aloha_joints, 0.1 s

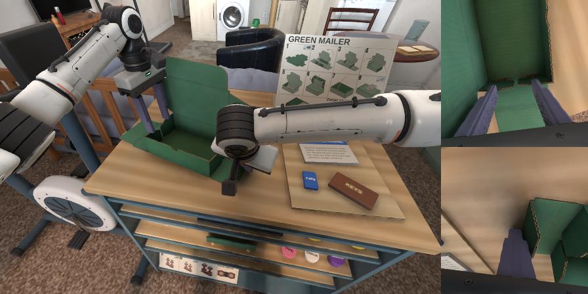R joints 94 12 -102 100 64 -88 113, 510 -41 16, 47 -17 -87, 38 93 2, 0. L joints 79 20 -49 50 60 -108 89, 618 238 72, 1 -7 -100, -93 36 -3, 61. Torso joints 277. Base. Head 5 44. Camera 149 7 431, 72 6 -69, 9 -100 0
[1.378, 0.358, -0.858, 0.867, 1.051, -1.882, 1.560, 0.48, 1.639, 0.216, -1.778, 1.745, 1.112, -1.544, 1.965, 0.00, 0.277, 0.000, 0.000, 0.000, 0.089, 0.766]

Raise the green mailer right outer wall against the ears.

[1.349, 0.345, -0.878, 0.841, 1.039, -1.861, 1.550, 0.48, 1.634, 0.203, -1.783, 1.727, 1.102, -1.522, 1.975, 0.00, 0.282, 0.000, 0.000, 0.000, 0.088, 0.765]
